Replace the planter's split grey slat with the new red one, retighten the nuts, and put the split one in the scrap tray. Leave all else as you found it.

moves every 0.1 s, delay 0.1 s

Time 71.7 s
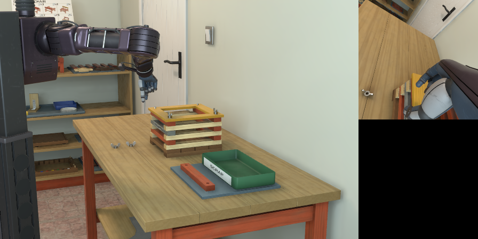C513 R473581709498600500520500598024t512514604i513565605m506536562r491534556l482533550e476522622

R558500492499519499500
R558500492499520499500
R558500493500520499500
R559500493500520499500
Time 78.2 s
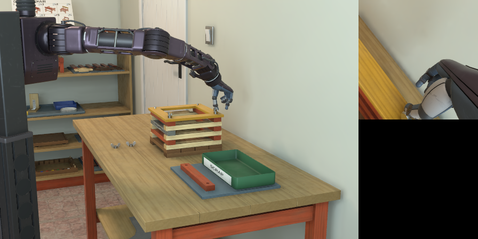C513 R544590707500600500583500556020t513518604i513565605m506536562r491534556l482533550e483524645

R489500494t502495501
R491499492t500494501
R493499490
R495499489t498494500
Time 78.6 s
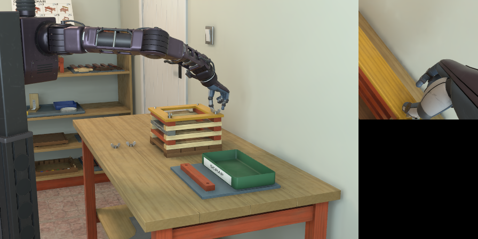C513 R540591706500600500583500556021t516517605i513565605m506536562r491534556l482533550e483524642

R497500489t497495500
R500500489t496495500
R502499490t495497500
R505499491
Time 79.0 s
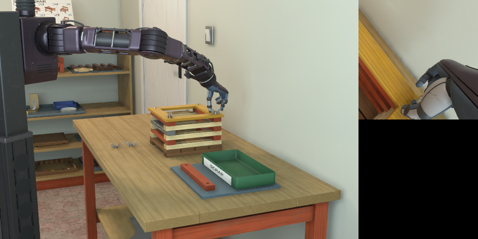C513 R539591702500600500583500556025t516513605i513565605m506536562r491534556l482533550e482524638

R507499493t495499499
R508499495
R509499497t495501499
R509499500t495502499
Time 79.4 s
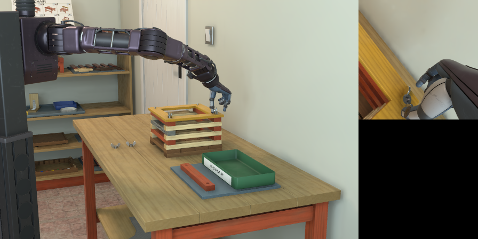C513 R542591699500600500583500556027t514510605i513565605m506536562r491534556l482533550e482524637

R509499502t495504499
R508499504t496505499e503499511
R507499506t498506500e504498514
R505499509t499506500
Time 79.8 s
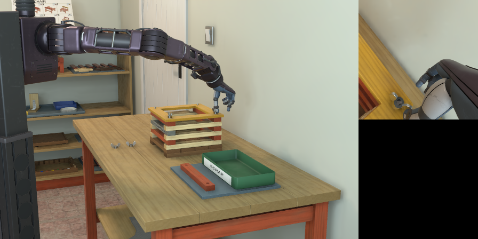C513 R546591699500600500583500556028t510510604i513565605m506536562r491534556l482533550e482524640

R503499510t501506500
R500499510t502507500
R499499509
R498499508t504506500
